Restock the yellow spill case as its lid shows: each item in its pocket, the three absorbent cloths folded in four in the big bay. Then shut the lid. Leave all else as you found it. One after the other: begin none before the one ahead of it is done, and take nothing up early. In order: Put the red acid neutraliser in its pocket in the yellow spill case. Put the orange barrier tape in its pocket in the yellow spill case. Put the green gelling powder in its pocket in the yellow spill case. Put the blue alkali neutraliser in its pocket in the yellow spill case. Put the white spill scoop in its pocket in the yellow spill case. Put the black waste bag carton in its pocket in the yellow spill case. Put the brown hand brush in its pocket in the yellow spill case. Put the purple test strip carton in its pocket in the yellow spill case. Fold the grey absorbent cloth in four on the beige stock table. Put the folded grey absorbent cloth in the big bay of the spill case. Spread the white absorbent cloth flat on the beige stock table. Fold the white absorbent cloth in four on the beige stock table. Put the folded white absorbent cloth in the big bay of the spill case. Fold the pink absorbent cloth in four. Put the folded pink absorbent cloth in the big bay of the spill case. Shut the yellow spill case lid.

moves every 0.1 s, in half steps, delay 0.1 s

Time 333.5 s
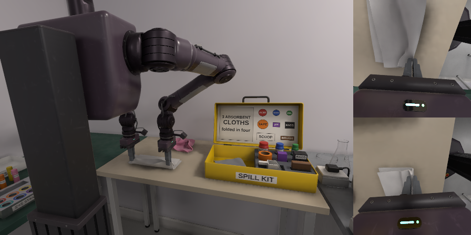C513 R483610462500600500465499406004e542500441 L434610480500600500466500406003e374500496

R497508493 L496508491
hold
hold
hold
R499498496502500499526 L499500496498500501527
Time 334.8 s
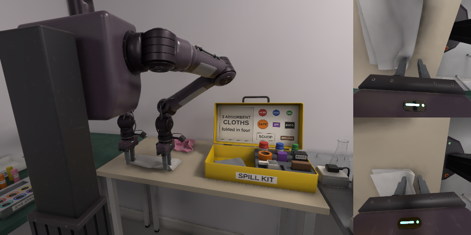C513 R482611459500600500465500406030e542502441 L433611477500600500466500406030e373502495

hold
R494492485 L496494489
R489482472 L493488481
R488466470 L490478476
R489454478500502500500 L490470474
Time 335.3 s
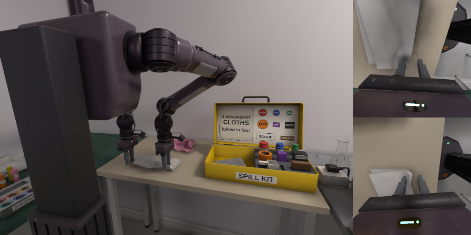C513 R481609456500600500465500406030e543502440 L432610475500600500465500406030e373501495

R493460494500514500500 L488466481
R499470507497526499500 L486466493
R500476515498532501500e496486506 L479470506
R497478520500534500500 L473474513
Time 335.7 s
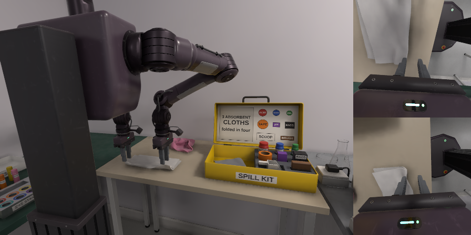C513 R479601455500600500456500410030e544499440 L430603472500600500466500406030e370498496

R497476520500532500500 L470476516
R499476520500532500500 L469476519
R499480520500534500500 L468478517
R497484520500532500500 L471478518
